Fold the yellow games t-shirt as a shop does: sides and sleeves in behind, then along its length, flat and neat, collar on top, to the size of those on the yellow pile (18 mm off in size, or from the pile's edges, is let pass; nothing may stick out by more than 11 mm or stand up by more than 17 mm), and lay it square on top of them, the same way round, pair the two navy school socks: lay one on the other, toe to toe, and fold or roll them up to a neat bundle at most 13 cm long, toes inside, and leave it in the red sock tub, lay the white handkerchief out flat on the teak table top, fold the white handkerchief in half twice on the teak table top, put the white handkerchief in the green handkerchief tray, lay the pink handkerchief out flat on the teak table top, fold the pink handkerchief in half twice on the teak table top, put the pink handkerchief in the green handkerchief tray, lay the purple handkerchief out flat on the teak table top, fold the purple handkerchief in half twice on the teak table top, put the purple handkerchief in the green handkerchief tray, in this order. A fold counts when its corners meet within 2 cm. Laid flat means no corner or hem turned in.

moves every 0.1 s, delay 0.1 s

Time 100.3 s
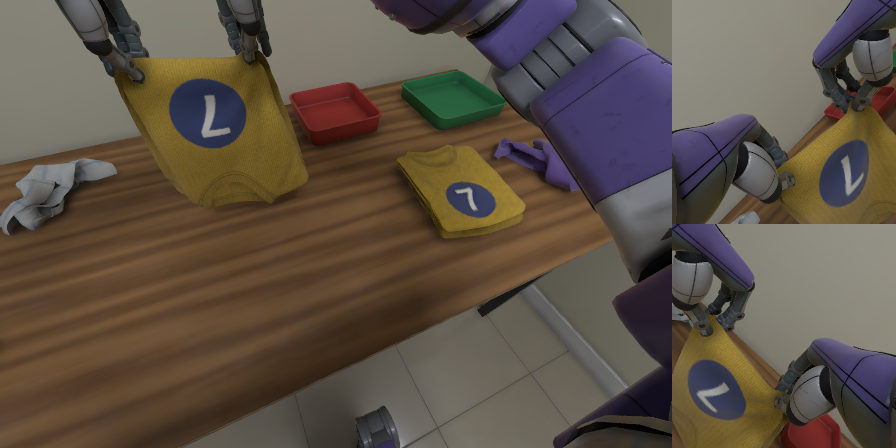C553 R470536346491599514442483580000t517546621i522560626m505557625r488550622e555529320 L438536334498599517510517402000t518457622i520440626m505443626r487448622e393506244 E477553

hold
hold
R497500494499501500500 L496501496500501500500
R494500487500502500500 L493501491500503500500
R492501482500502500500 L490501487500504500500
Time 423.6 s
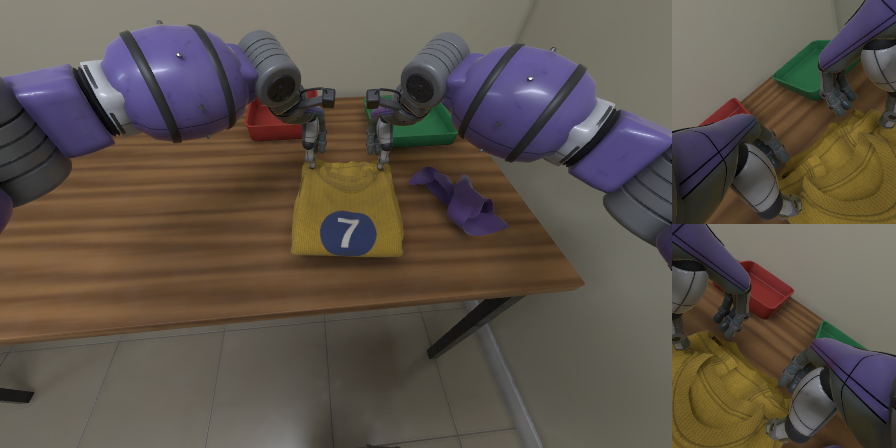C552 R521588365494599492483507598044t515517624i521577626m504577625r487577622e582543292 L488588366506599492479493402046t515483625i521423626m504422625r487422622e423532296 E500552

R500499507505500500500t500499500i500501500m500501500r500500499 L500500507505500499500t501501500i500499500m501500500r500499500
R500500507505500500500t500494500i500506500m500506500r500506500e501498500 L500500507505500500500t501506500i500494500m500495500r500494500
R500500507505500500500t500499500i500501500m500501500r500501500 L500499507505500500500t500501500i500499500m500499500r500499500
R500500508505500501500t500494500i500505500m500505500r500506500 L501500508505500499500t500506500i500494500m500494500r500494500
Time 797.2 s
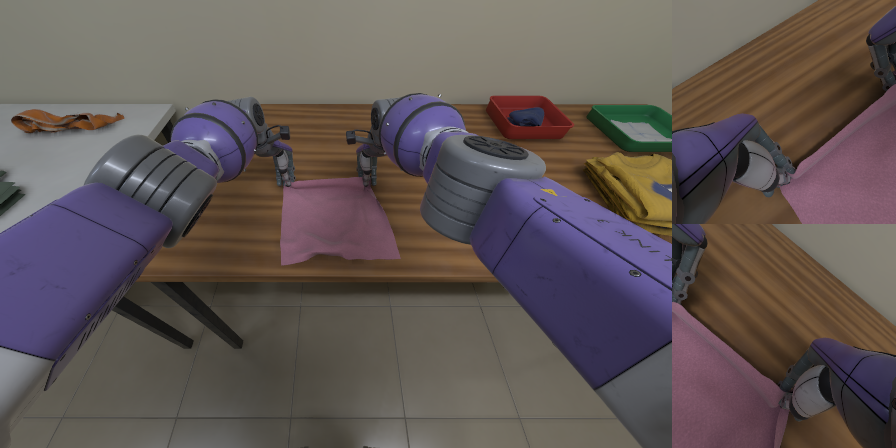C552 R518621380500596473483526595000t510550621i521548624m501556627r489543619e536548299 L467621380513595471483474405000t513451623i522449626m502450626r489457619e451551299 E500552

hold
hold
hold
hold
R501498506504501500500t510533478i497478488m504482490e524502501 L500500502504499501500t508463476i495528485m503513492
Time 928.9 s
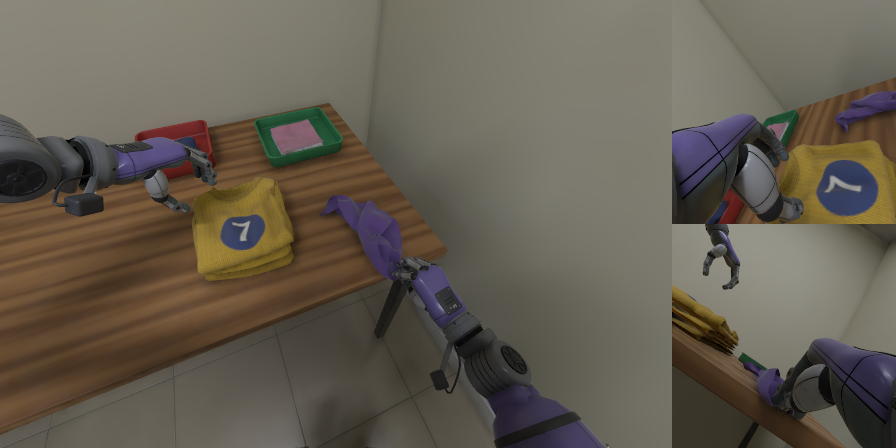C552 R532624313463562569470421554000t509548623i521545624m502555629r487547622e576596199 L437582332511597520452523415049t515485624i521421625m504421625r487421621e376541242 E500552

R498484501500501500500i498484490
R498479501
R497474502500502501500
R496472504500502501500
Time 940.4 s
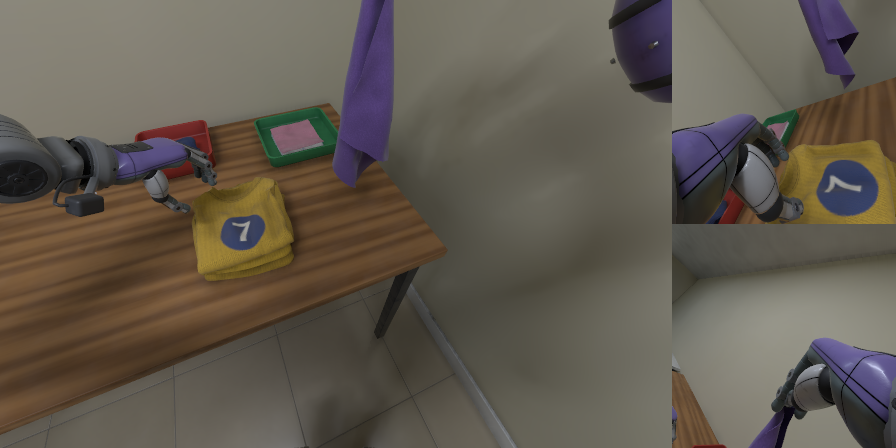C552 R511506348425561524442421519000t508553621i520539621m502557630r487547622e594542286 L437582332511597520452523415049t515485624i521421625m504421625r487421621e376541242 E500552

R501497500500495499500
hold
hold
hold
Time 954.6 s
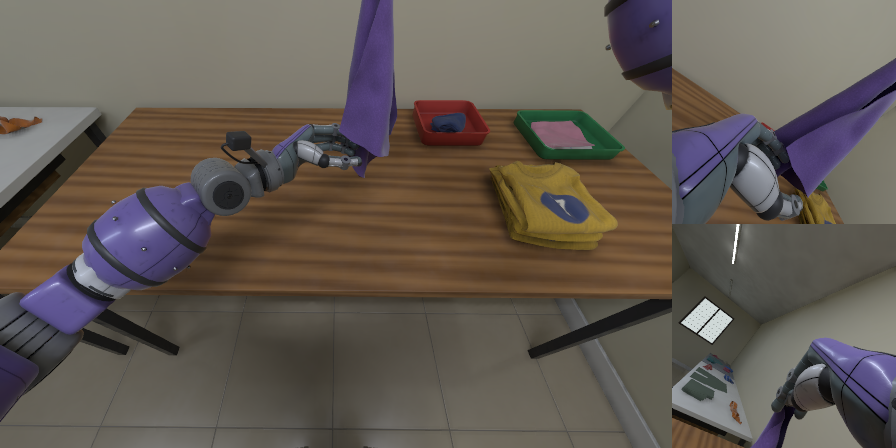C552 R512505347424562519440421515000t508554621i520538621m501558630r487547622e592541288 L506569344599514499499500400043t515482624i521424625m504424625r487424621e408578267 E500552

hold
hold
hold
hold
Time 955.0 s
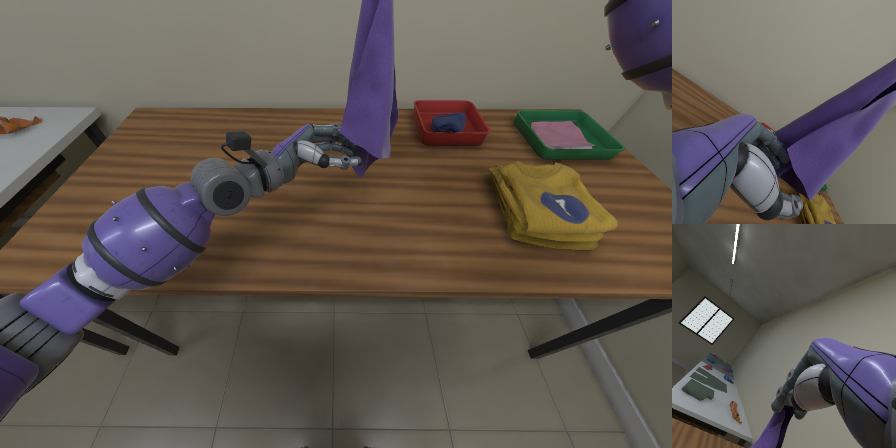C552 R512505347424562519440421515000t508554621i520538621m501558630r487547622e592541288 L506569344599514499499500400043t515482624i521424625m504424625r487424621e408578267 E500552

hold
hold
hold
hold
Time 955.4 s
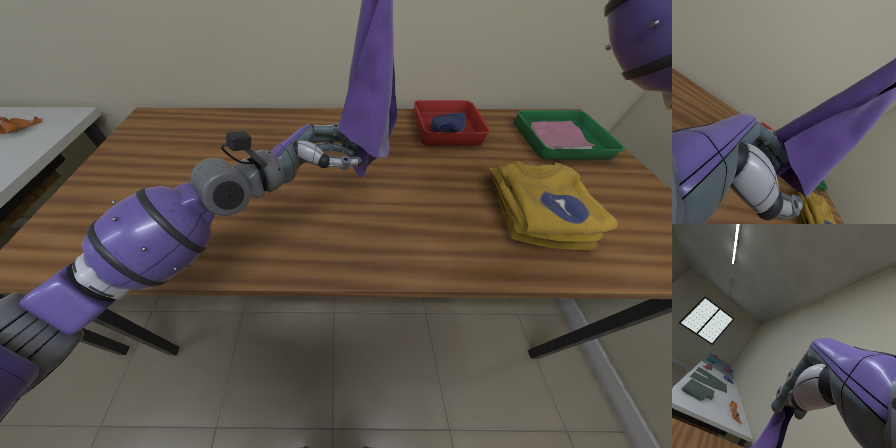C552 R512505347424562519440421515000t508554621i520538621m501558630r487547622e592541288 L506569344599514499499500400043t515482624i521424625m504424625r487424621e408578267 E500552

hold
hold
hold
hold
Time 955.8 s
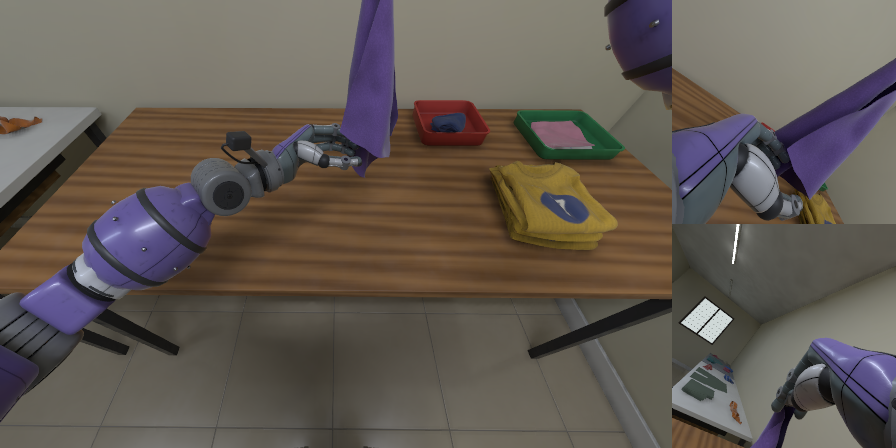C552 R512505347424562519440421515000t508554621i520538621m501558630r487547622e592541288 L506569344599514499499500400043t515482624i521424625m504424625r487424621e408578267 E500552

hold
L500497501500501500500r500501500
L499493502500503500500t500495500i500502500m500502500r500506500
L497491502500505500500t500498500r500501500
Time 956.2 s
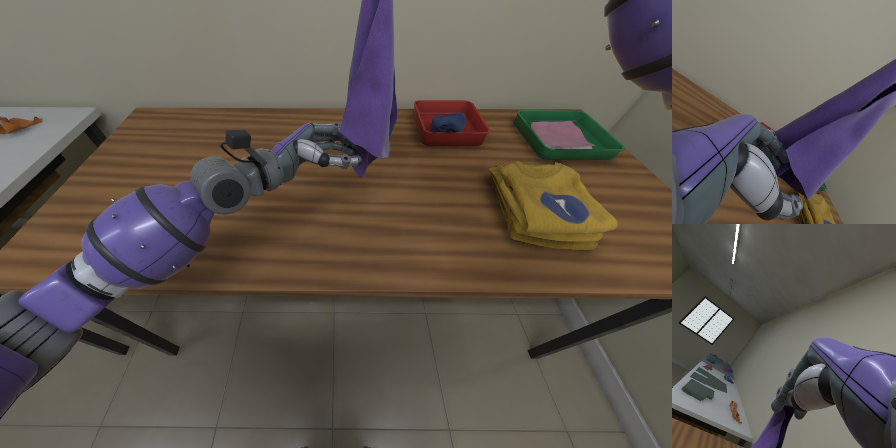C552 R512505347424562519440421515000t508554621i520538621m501558630r487547622e592541288 L506568344599514498498500400043t515482624i521424625m504424625r487424621e408578267 E500552

L496490503500506500500t500493499i500504499m500502499r500504500e490478512
L496490503500506501500t500500501i500501500m500501500r500499500e493482510
L497488502500506501500t500494499i500503500m500502500r500504500e497488508
L497489501500506500500t500501501i500500501r500499500e500494506
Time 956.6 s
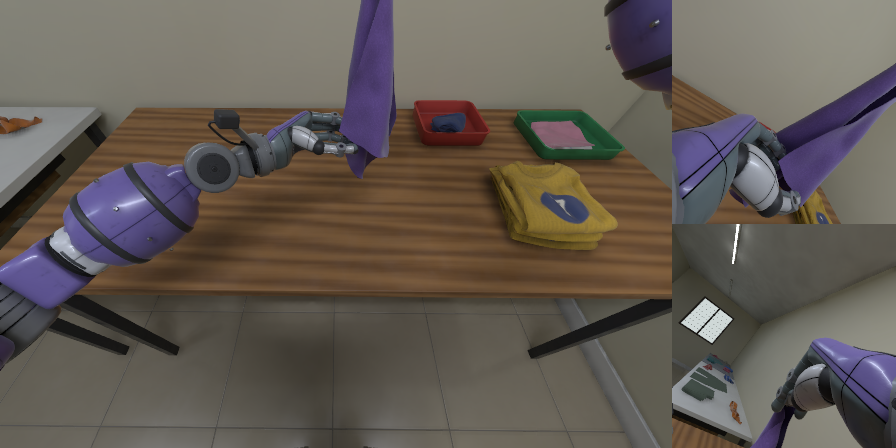C552 R512505347424562519440421515000t508554621i520538621m501558630r487547622e592541288 L505564345598514490489500401036t515478624i521427625m504426625r487428621e405570271 E500552

L497489501500506500500t500495499i500502500r500504500
L498491501500505500500t500502500i500500501m500501500r500499500
L499494501500504500500i500501500
L500497501
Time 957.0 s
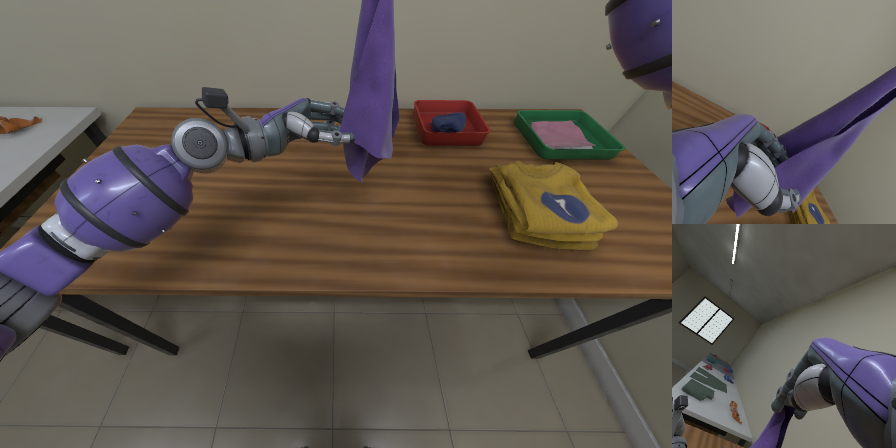C552 R512505347424562519440421515000t508554621i520538621m501558630r487547622e592541288 L504559345597514482482500402032t515476624i521429626m504428625r487429622e405568274 E500552

hold
Li500499500
Lt500498500i500502500m500502500r500503500
Lt500496500i500503500m500501500r500506500
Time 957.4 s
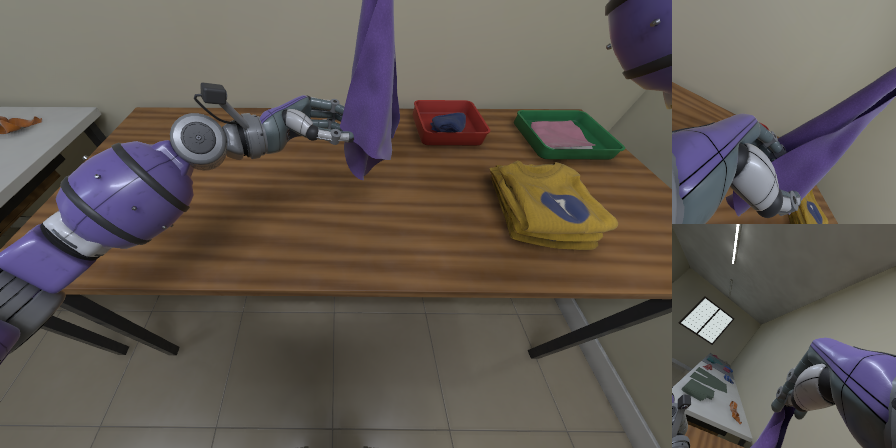C552 R512505347424562519440421515000t508554621i520538621m501558630r487547622e592541288 L504559345597514481480500402034t515477624i521429625m504429625r487428622e406568274 E500552

Lt501483496i500510498m500504499r500506500
Lt500499500i500502500m500501500r500501500
Lt501490497i500507498m500504499r500504500
Lt499505502i500499501m500501501r500501500
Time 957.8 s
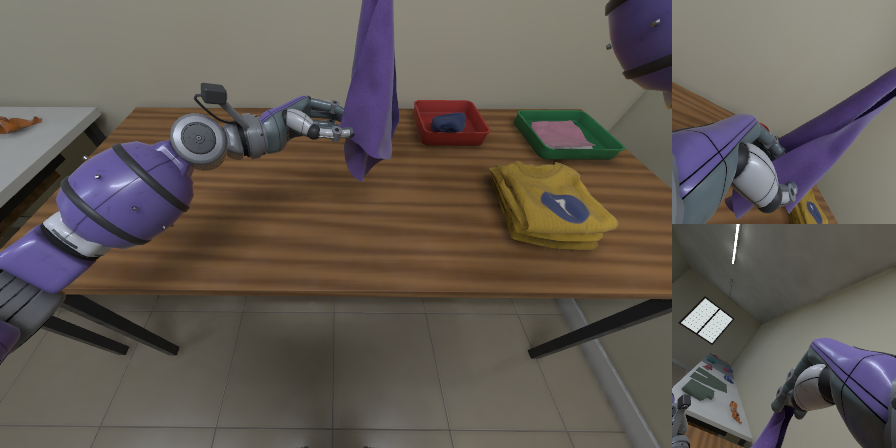C552 R512505347424562519440421515000t508554621i520538621m501558630r487547622e592541288 L504559345597514481481500402021t515469623i521435625m504431625r487433622e406568274 E500552

Lt500500501i500501500r500503500
Lt501488497i500507498m500504499r500503500
Lt500500501i500501501m500504500r500502500
Lt500498499i500501500m500502499r500503500
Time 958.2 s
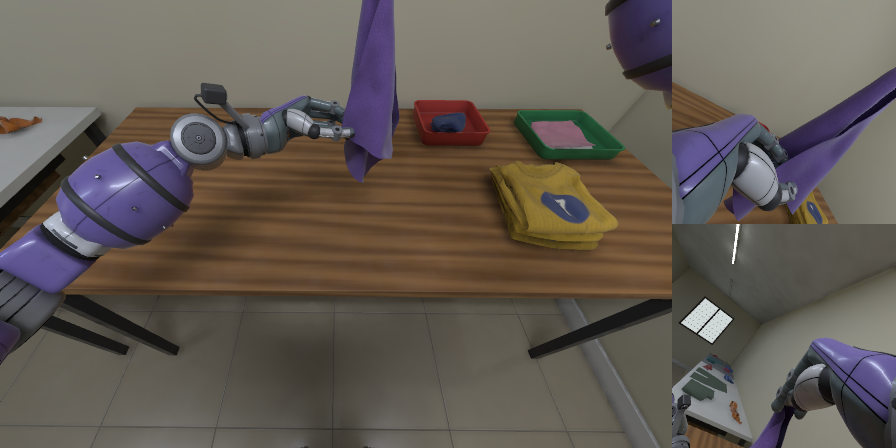C552 R512505347424562519440421515000t508554621i520538621m501558630r487547622e592541288 L504559345597514481481500402010t516463622i521441624m504435624r487437622e406568274 E500552

Lt501490497i500506499m500504499r500503500
Lt500502501i500499500m500499500r500501500
Lt500495499i500504499m500502500r500503500
Lt499510503i500495501m500500501r500497500
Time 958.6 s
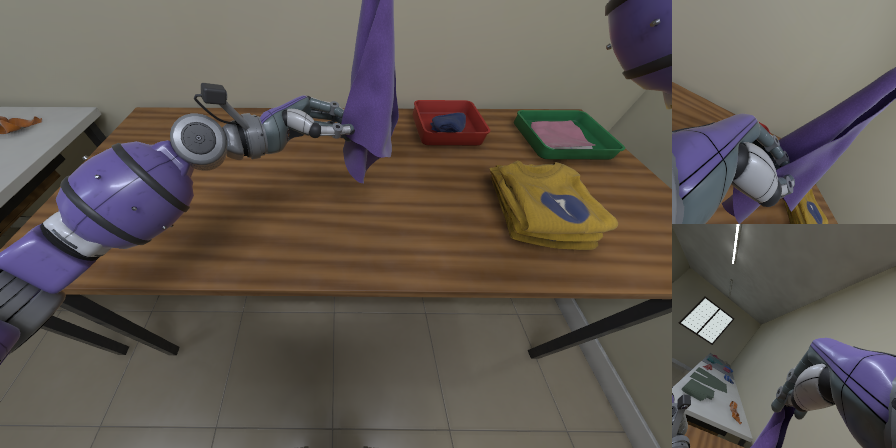C552 R512505347424562519440421515000t508554621i520538621m501558630r487547622e592541288 L504559345597514481481500402007t516461622i521442624m504437624r487440622e406568274 E500552

Lt499504502i500499501r500503500
Lt499501502i500501501m500503501r500505500
Lm500504501r500505500
Lt500495500i500504500m500505500r500506500
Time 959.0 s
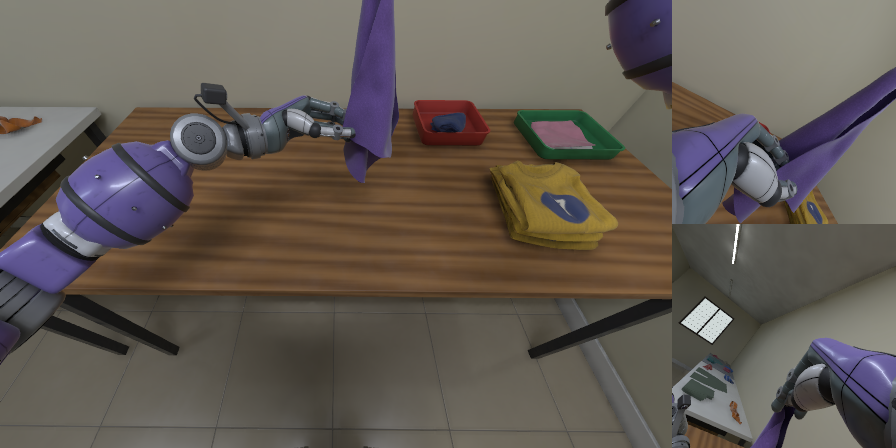C552 R512505347424562519440421515000t508554621i520538621m501558630r487547622e592541288 L504559345597514481481500402009t515465624i521441625m504439625r487443622e406568274 E500552

Lt500495500i500504500m500505500r500505500
Lt500495500i500504500m500506500r500506500
Lt500495500i500505500m500505500r500506500
Lt500494500i500505500m500506500
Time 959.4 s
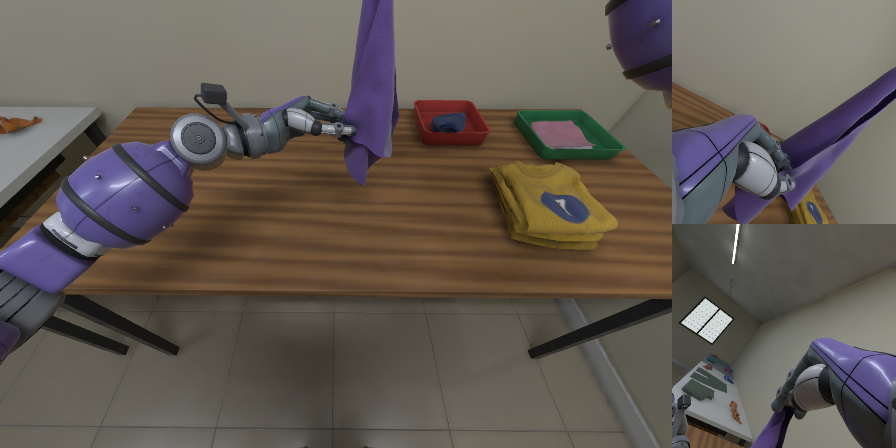C552 R512505347424562519440421515000t508554621i520538621m501558630r487547622e592541288 L504559345597514481481500402000t515459625i521445625m504446626r487450622e406568274 E500552

Li500506499m500506499
Lt500493499i500508498m500506499
Lt502479492i499513495m500507496
Lt504461482i497523490m501512494
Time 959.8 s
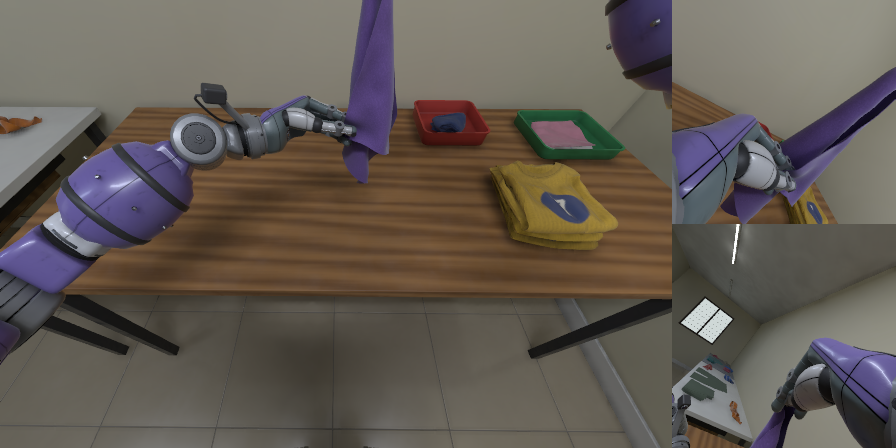C552 R512505347424562519440421515000t508554621i520538621m501558630r487547622e592541288 L504559345597514481481500402000t515460626i522447626m504450626r487453622e406568274 E500552

Lt507449470i496530484m502516491
hold
L500501499
hold
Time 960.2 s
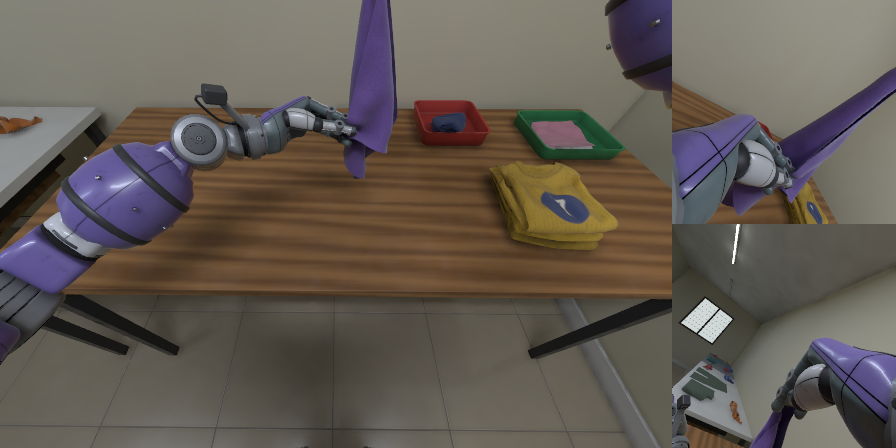C552 R512505347424562519440421515000t508554621i520538621m501558630r487547622e592541288 L504559345597514481481500402000t513455625i522448626m503451626r487453622e406569274 E500552

hold
hold
hold
hold
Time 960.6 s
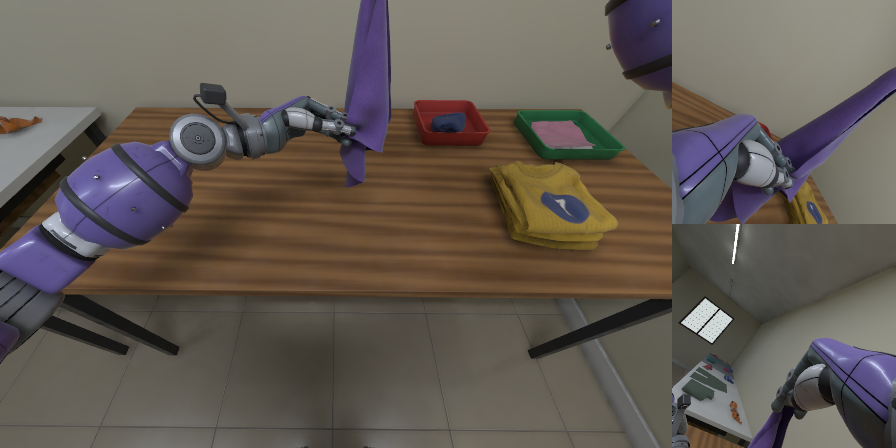C552 R512505347424562519440421515000t508554621i520538621m501558630r487547622e592541288 L504559345597514481481500402000t513455625i522448626m503451626r487453622e405568274 E500552

hold
Li496530484
hold
hold
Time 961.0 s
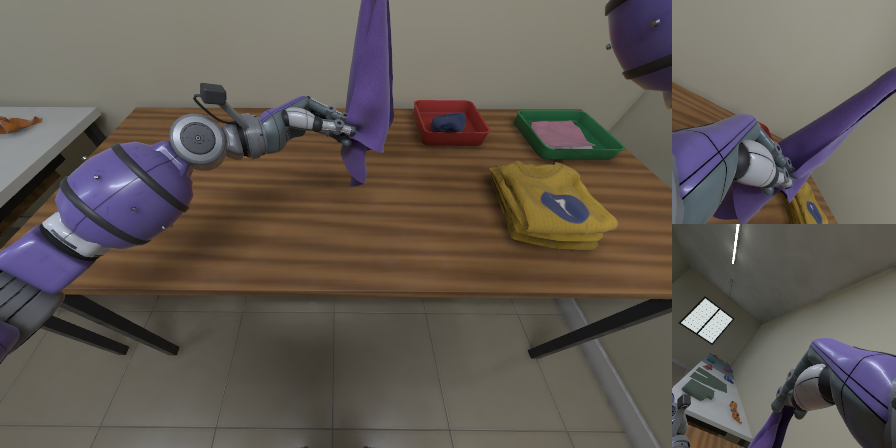C552 R512505347424562519440421515000t508554621i520538621m501558630r487547622e592541288 L504559345597514481481500402000t513455625i522448626m503451626r487453622e406568274 E500552

hold
hold
hold
hold
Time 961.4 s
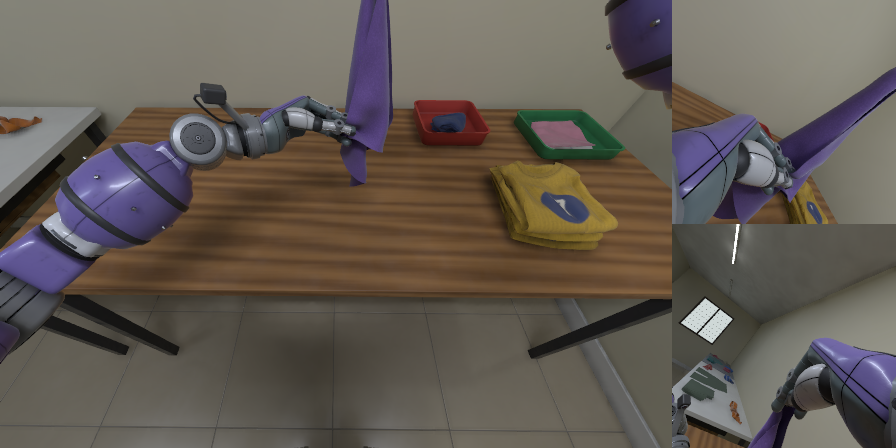C552 R512505347424562519440421515000t508554621i520538621m501558630r487547622e592541288 L504559345597514481481500402000t513455625i522448626m503451626r487453622e406568274 E500552

hold
hold
R502502498499502499500 L497500499501500502500
R504504497497504498500 L493500497501500504500
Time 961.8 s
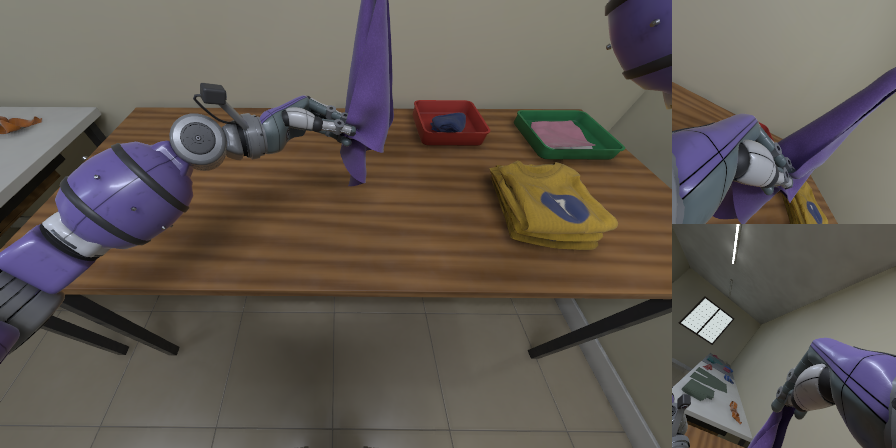C552 R512505347424562519440421515000t508554621i520538621m501558630r487547622e592541288 L504559345597514481480500402000t513455625i522448626m503451626r487453622e406568274 E500552

R505505496497505498500 L491500496502499506500
R505505495496506497500 L490500495502499506500
R505507494496507497500 L490499495502500507500
R505508494496507497500 L489499495502500508500
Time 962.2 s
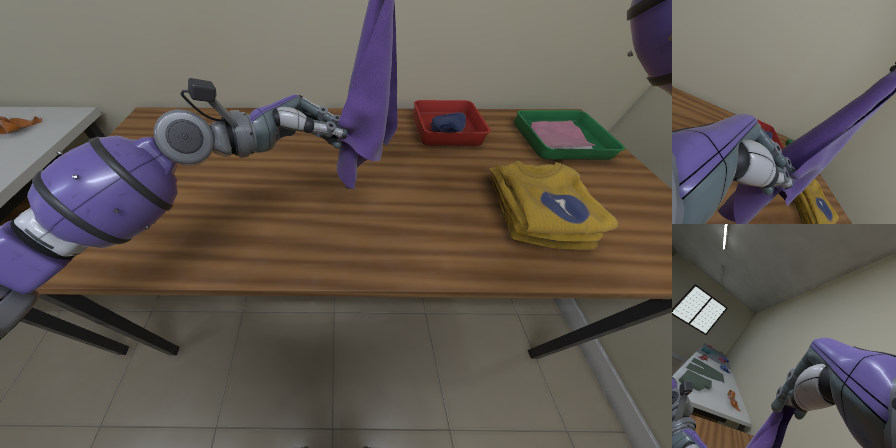C552 R514507345428566522439425524000t508554621i520538621m502558630r487547622e596540284 L500559343596523482481501402000t513455625i522448626m503451626r487453622e401565273 E500552

R506509494495507496500 L489499494503499508500
R506508493494508495500 L489498494503499508500
R506510493494509495500 L488498493503500509500
R506511493494509496500 L487497493503500510500
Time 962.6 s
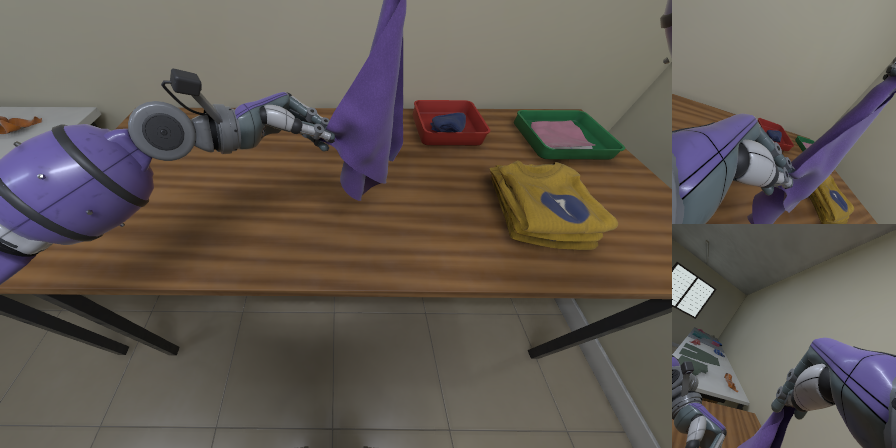C552 R517511343435572525438431537000t508554621i520538620m502558630r487547622e602538279 L495559341592535484482503402000t513455625i522448626m503451626r487453622e396560271 E500552

R506512492494509496500 L487497493503499510500
R506513492494510495500 L488496493503499510500
R506513492494510495500 L488496492503500511500
R505513492493510495500 L488496492504500511500
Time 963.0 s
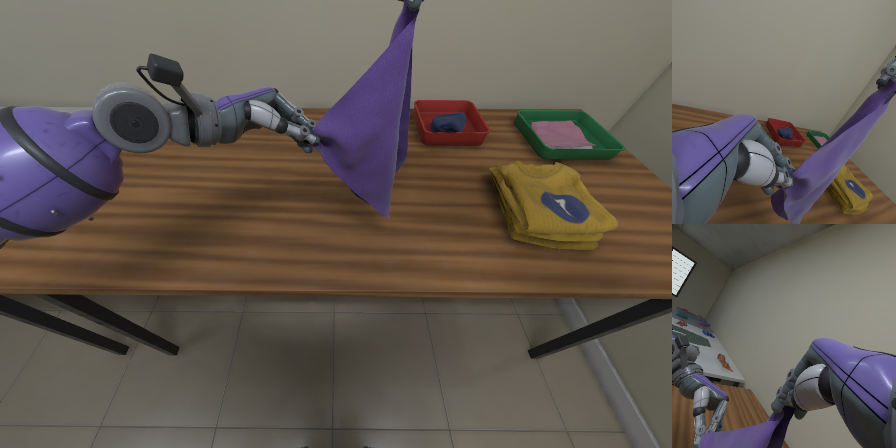C552 R520517340444578527440439552000t508554621i520538620m502558630r487547622e608535274 L489558338586549487483505402000t513455625i522448626m503451626r487453622e392554268 E500552

R504515492493510494500 L488495492504499511500
R504515492493510494500 L488495492503499511500
R505516492493511495500e505491493 L490496492503499511500
R504517492493511495500 L490494493503500511500
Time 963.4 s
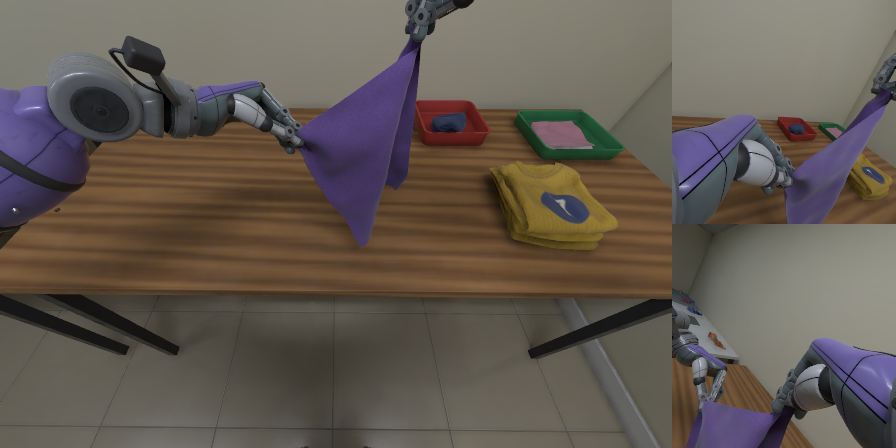C552 R522524336454585526445450566000t508554621i520538620m502558630r487547622e611532270 L484557334577563491483507402000t513454624i522449626m503451626r487453622e388549266 E500552

R502516492493510494500t513535477 L490494493503500511500
R502516492493510494500 L490494492504499511500
R502516492494510495500 L491494492504499511500
R502516492494510495500 L492493492503499511500
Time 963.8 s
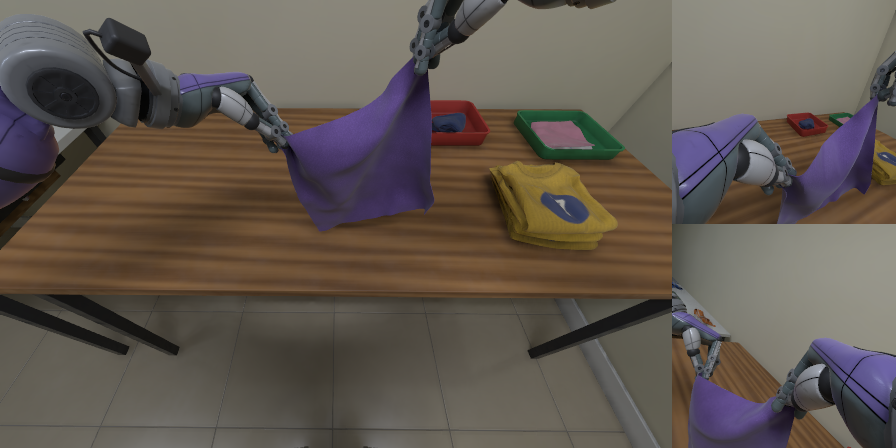C552 R524531333465590524453461579000t508554621i520538620m501558630r487547622e612530269 L479555331567575496483510402000t513453624i522449626m503451626r487453622e386544265 E500552

R501516493493510495500 L494493493503500511500
R500516493493510495500 L494494493503500510500
R499515493494509495500 L494495494503500509500e499489501
R499515493495508495500 L494494494503499509500
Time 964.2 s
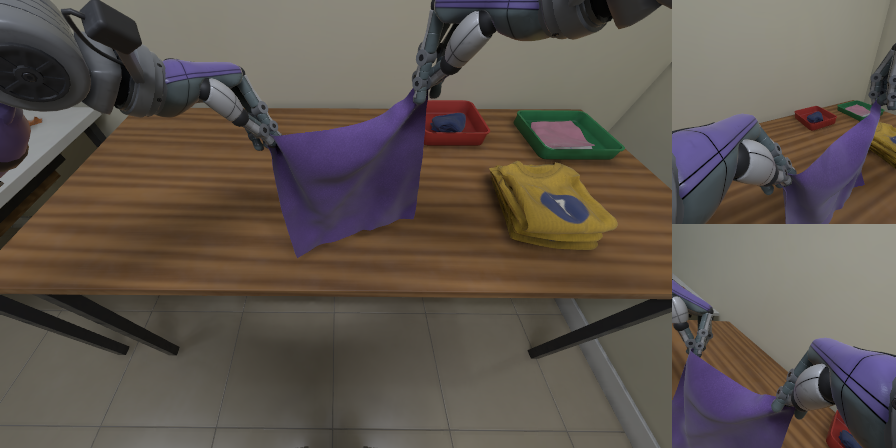C552 R524538329474595519463472588000t507554621i520538620m502558630r487547622e611529270 L476552328554584500482512402000t513452624i522449626m503451626r487453622e385541265 E500552

R499514494495507496500 L495494494502499508500
R499513495495507496500 L496494494502499508500
R499512495495507496500 L497495495502500507500
R499511496496506497500 L498496496502500507500
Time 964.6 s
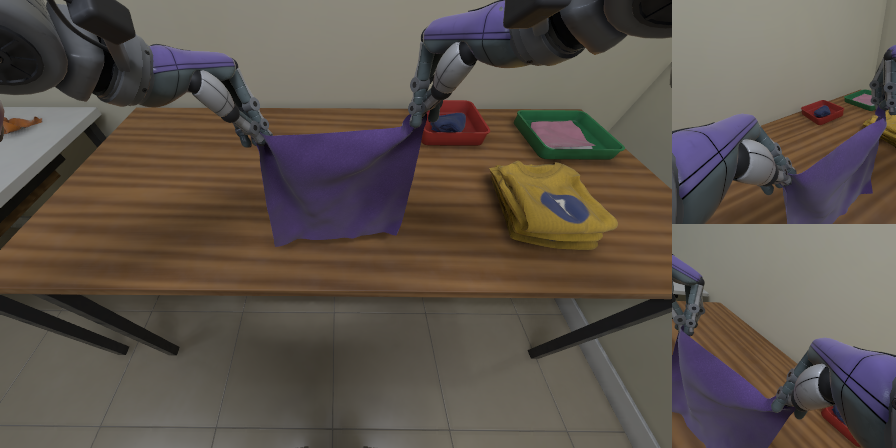C552 R524544327482597515471480594000t507555621i520538620m501558630r487547622e608529274 L473550326544590504481513403000t513452624i522449626m503451626r487453622e385537265 E500552

R499510496497505497500 L498496496502499506500
R499509496497505497500 L499496496502499505500
R499505498 L499498498501500503500
R499502499
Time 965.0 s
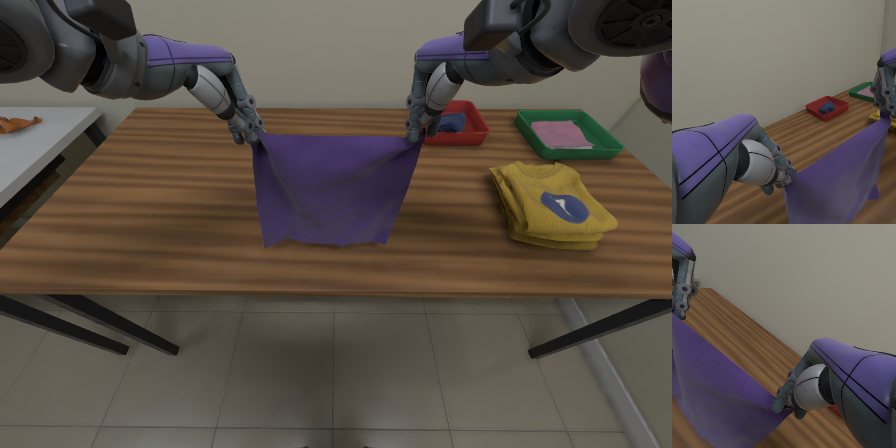C552 R524548325487598512478486596000t508555621i520538620m501558630r487547622e606529277 L472549324537593507481514403000t513452624i522449626m503451626r487453622e385535267 E500552

L500500500
hold
hold
hold
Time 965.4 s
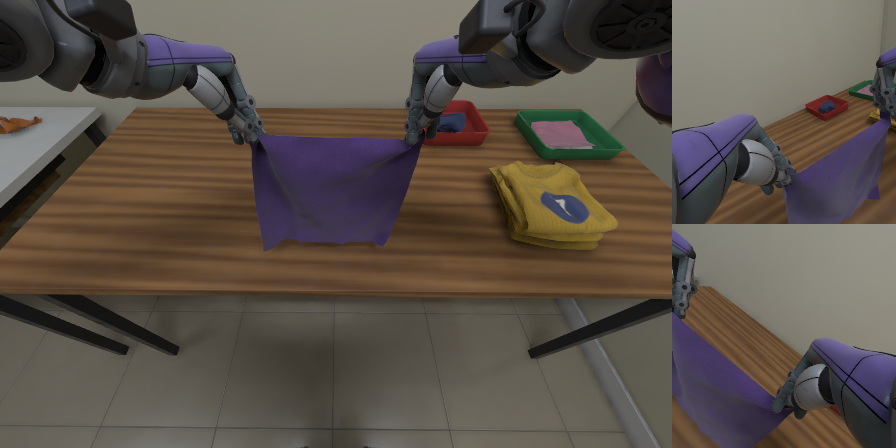C552 R524548325487598511478486596000t508555621i520538620m501558630r487547622e605529277 L472549324536593506481514403000t513452624i522449626m503451626r487453622e385535267 E500552

hold
hold
hold
hold
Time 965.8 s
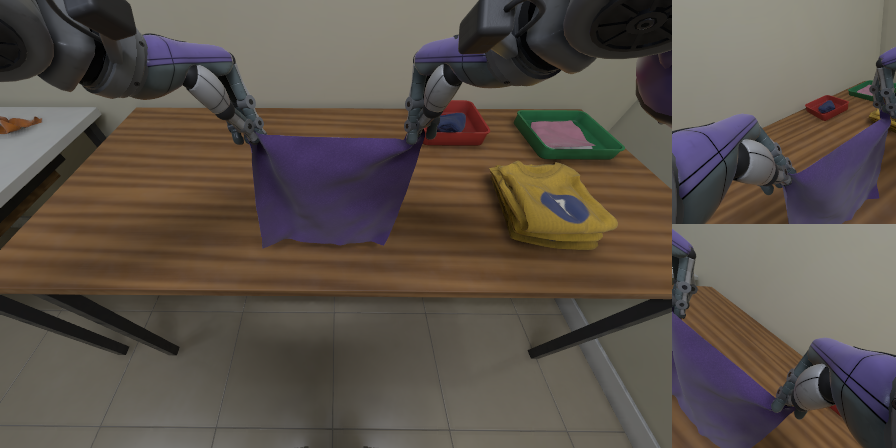C552 R524548325487598511478486596000t508555621i520538620m501558630r487547622e605529277 L472549324537593506481514403000t513452624i522449626m503451626r487453622e385535267 E500552

hold
hold
R500505493500501500500 L500504494
R499509487 L500508487
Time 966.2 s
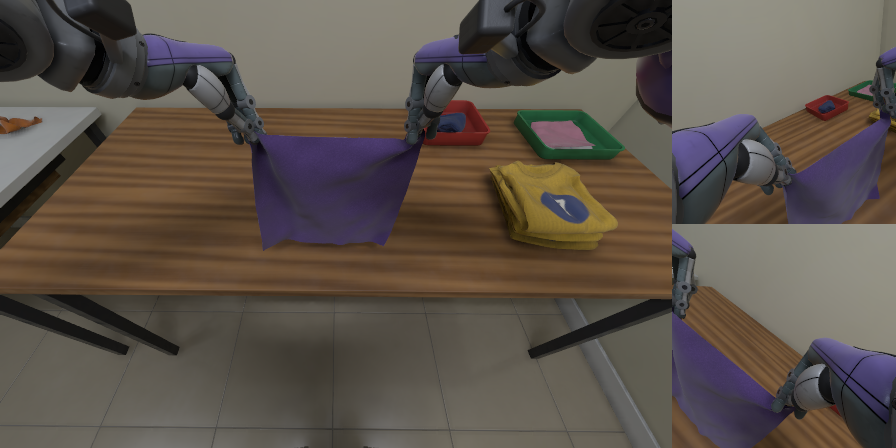C552 R524548325487598512478486597000t508555621i520538620m501558630r487547622e605529277 L472549324537593506481514403000t513452624i522449626m503451626r487453622e385535267 E500552

R499511484499501500500e505500495 L500511485500501500500
R499512485 L499512486
R499514488500501500500 L499514489499501501500
R499516491 L499516493
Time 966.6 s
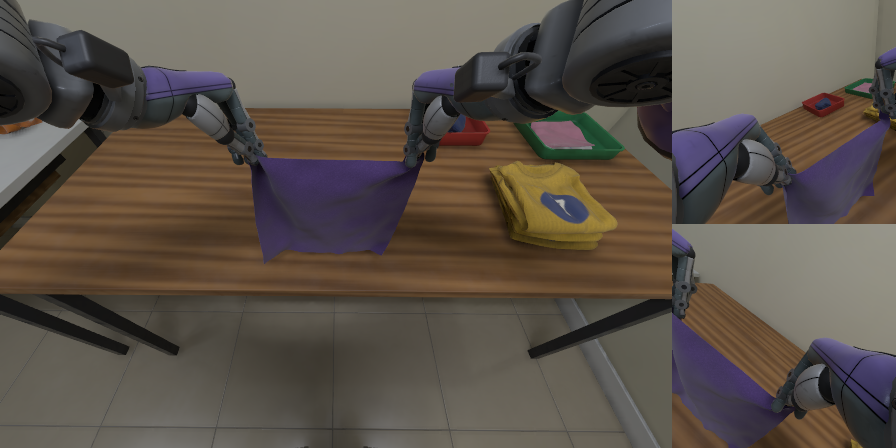C552 R524554318487599511479486597000t508555621i520538620m501558630r487547622e607530275 L472554318536593506480514403000t513452624i522449626m503451626r487453622e383536263 E500552

R500518497498501500500 L500517498499501501500
R500520503497500500500 L500519503498500501500
R500522508496500500500 L500522508497500501500
R500523512497500499500 L500523511496500501500
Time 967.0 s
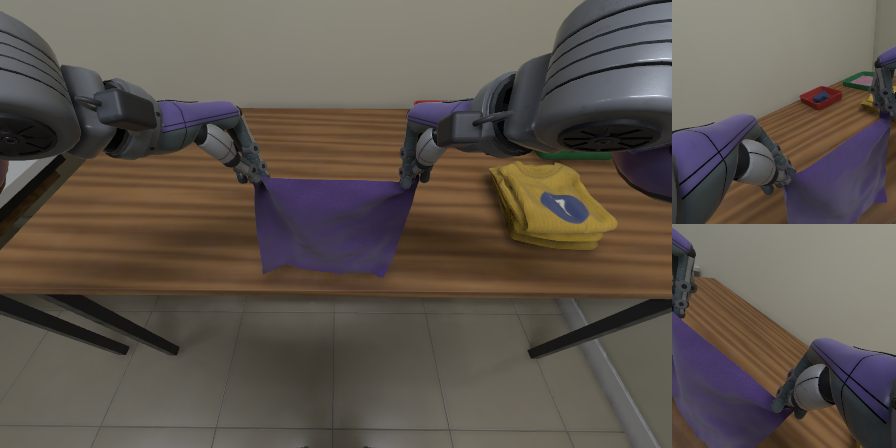C552 R523562318487599509480489597000t508555621i520538620m501558630r487547622e607534274 L472562318535594503479511403000t513452624i522449626m503451626r487453622e383538261 E500552

R500522513497500499500 L500522513496500501500
R500522514496500499500 L500522515497500501500
R500520516496500499500 L500521516497500501500
R500520518497500499500 L500520517497500502500e507505510
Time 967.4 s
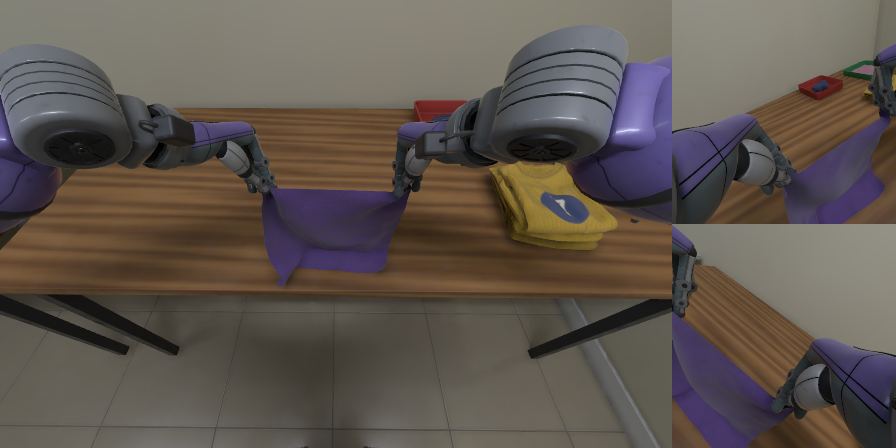C552 R523571323489599503480495598000t508555621i520538620m501558630r487547622e606538275 L472571324534594498478506403000t513452624i522449626m503451626r487453622e385542264 E500552

R500519519497500499500 L500519519496500502500
R500519520496500499500e493504507 L501518521497499502500
R500518521496500499500 L501517521497499502500
R500516522497501499500 L500517521497500502500
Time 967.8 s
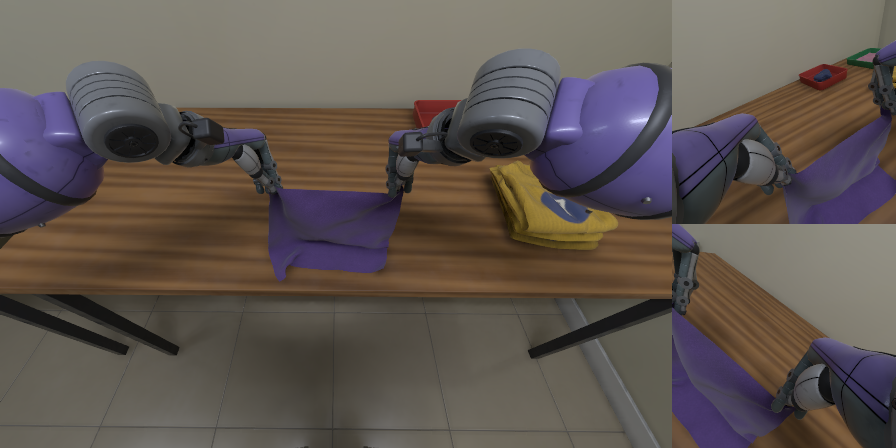C552 R524579331490599497480501598000t508555621i520538620m501558630r487547622e603541278 L472579332532595493479500402000t513452624i522449626m503451626r487453622e388545268 E500552

R500516520497500499500 L500516520497500502500
R500515519497500499500 L500515519497500501500
R500514517498500500500 L500514517497500501500
R500513516498500500500 L500513516498500502500
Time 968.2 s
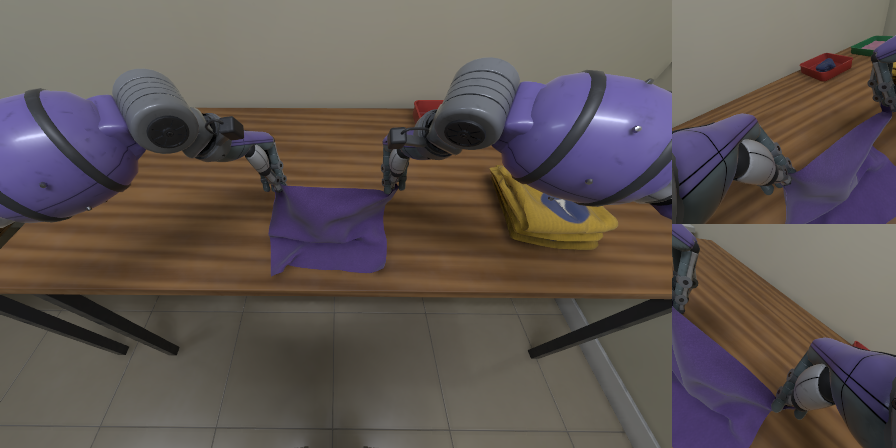C552 R523586340492599492480506598000t508555621i520538620m501558630r487547622e599543281 L472586340530595488478494403000t513452624i522449626m503451626r487453622e393548274 E500552

R501513514498500499500 L500512514498499502500
R500512513498500499500 L500511513499499502500
R500511512 L500511512499500502500
R500509510499500499500 L500509510
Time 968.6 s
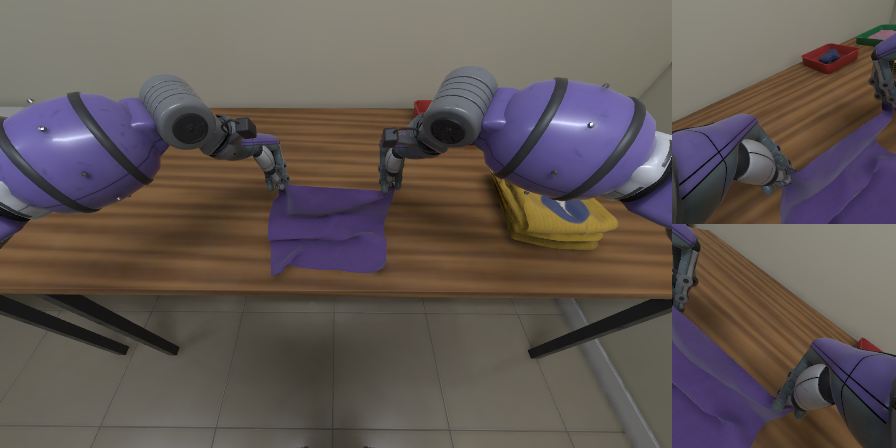C552 R524591346492599489480510597000t508555621i520538620m501558630r487547622e595545284 L472591346527595485479491403000t513452624i522449626m503451626r487453622e398550278 E500552

L501505506
R500501502 L500502502
hold
hold
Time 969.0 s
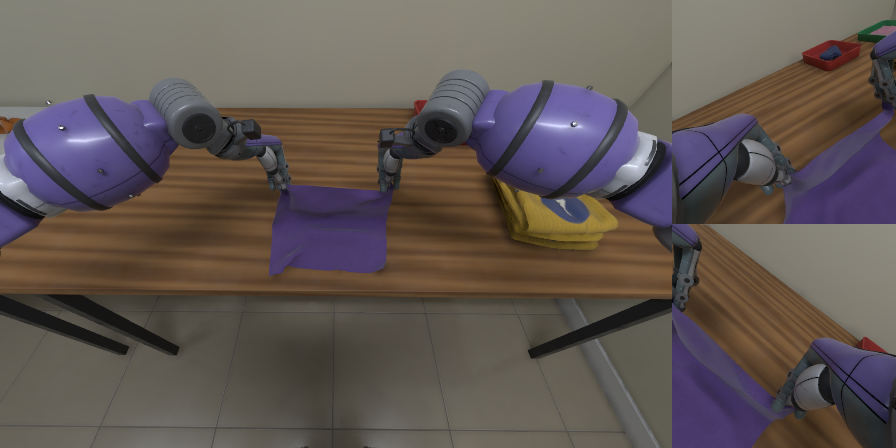C552 R524593348493599488480511597000t508555621i520538620m501558630r487547622e593546285 L472593348527595485479490403000t513452624i522449626m503451626r487453622e400551279 E500552

hold
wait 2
R500502506 L500502507499500501500
R500505514499500500500 L500505514498500501500
R500508519e489499508 L501508519498500501500
